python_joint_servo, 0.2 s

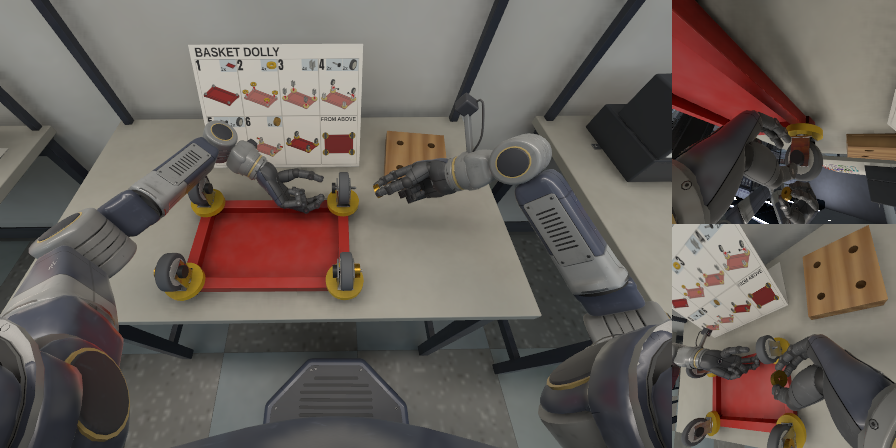R joints 61 52 -73 105 77 -73 80, 468 -93 160, -16 90 -41, 77 -14 -62, 19, tips 14 28 124, 24 62 125, 6 61 125, -10 43 56, -22 42 51. L joints 32 63 -80 52 122 -85 118, 532 43 85, 2 -100 0, 50 1 86, 31, tips 15 -24 124, 24 -70 125, 6 -70 125, -10 -40 66, -22 -39 59. Torso joints 550. Base. Head 0 57. Camera 104 0 598, 54 0 -84, 0 -100 0
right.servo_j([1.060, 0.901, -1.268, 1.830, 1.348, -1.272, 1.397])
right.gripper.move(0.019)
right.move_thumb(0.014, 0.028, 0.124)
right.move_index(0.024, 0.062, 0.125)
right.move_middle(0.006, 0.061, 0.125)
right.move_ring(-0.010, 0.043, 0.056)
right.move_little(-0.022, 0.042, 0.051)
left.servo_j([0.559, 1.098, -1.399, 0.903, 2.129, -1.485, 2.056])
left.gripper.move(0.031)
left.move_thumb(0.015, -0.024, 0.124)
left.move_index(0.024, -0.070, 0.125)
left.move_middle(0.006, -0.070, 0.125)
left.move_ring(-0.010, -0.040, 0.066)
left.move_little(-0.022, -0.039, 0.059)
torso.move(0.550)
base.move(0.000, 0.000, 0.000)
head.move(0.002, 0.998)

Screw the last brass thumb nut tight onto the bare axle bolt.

right.servo_j([1.040, 0.838, -1.260, 1.706, 1.407, -1.203, 1.373])
right.gripper.move(0.004)
right.move_thumb(0.017, 0.045, 0.119)
right.move_index(0.022, 0.052, 0.122)
right.move_middle(0.006, 0.052, 0.121)
right.move_little(-0.021, 0.041, 0.052)
left.servo_j([0.560, 1.099, -1.400, 0.903, 2.128, -1.484, 2.056])
left.move_thumb(0.015, -0.023, 0.124)
left.move_little(-0.021, -0.039, 0.059)
